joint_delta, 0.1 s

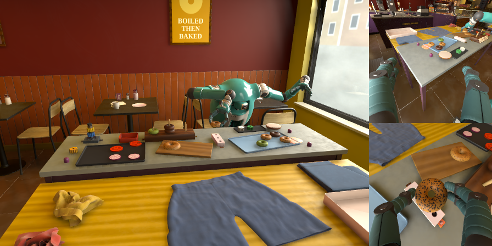R joints 110 74 -69 100 -129 100 -4, 646 -370 986, 50 -55 -67, -68 -73 10, 58, tips 0 -37 146, 12 36 147, -12 39 147. L joints -11 60 82 118 -51 75 -120, 341 435 1089, 72 -61 -32, -64 -77 1, 126, tips 0 75 145, 12 -74 147, -12 -74 147. Torso joints 370. Base. Camera 2092 -844 1514, -93 17 -33, 18 98 0

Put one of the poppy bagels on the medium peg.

R483586518573523497498496t500502499i500500500m500497499 B500500500
